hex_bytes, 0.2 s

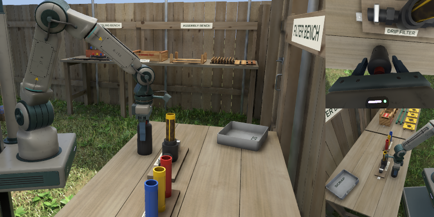R -68 400 1077, 0 100 1, -9 1 -100, 72. Camera 479, 0 27 96, 100 0 0

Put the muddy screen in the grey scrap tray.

7F97FF640800800800576
